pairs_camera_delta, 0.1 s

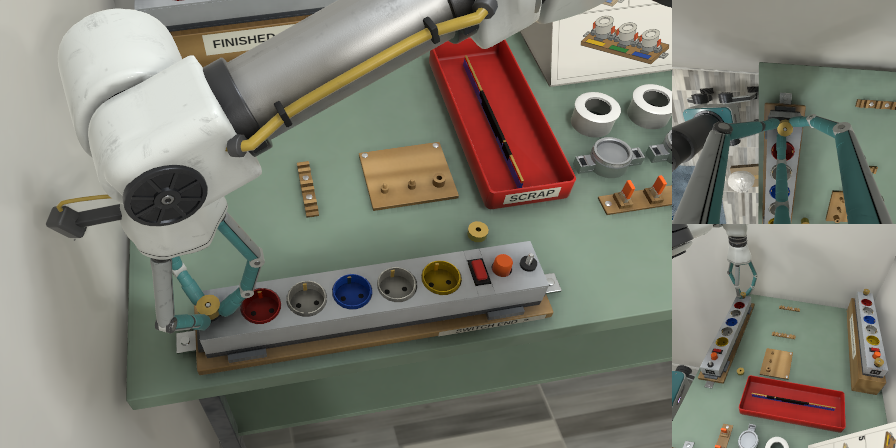R -128 83 656, 2 59 80, 28 -78 56, 17, tips 0 -14 199, 15 7 199, -14 3 199. Camera 645, -2 -59 -80

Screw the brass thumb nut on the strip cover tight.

position x=+0 y=-1 z=+1 rotation rx=-0.1 ry=-0.3 rz=-0.4 grip=-14 thumb thumb_x=+0 thumb_y=-1 thumb_z=+0 index index_x=+0 index_y=-1 index_z=+0 middle middle_x=+0 middle_y=-1 middle_z=+0
